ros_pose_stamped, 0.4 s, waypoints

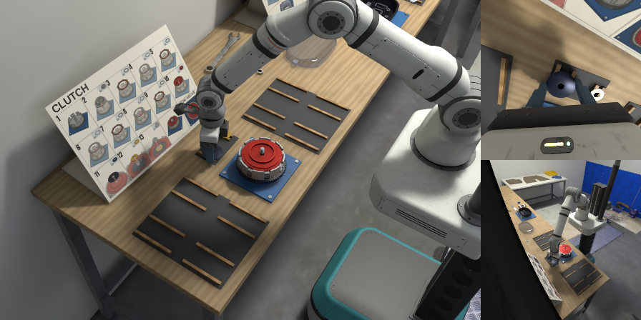R 617 274 19, 1 1 -100, 46 -89 0, 57. Base. Camera 43 1013 1118, 34 -53 -77, -83 -56 2
pose: {position: {x: 0.6173, y: 0.2742, z: 0.0193}, orientation: {x: -0.971, y: -0.239, z: -0.006, w: 0.003}}
gripper: {position: 0.0569}
base: {forward: 0.0000, left: 0.0000, turn_left: 0.000}

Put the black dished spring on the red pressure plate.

pose: {position: {x: 0.6097, y: 0.2687, z: 0.0619}, orientation: {x: -0.955, y: -0.298, z: -0.006, w: 0.000}}
gripper: {position: 0.0476}
base: {forward: 0.0001, left: 0.0000, turn_left: 0.000}
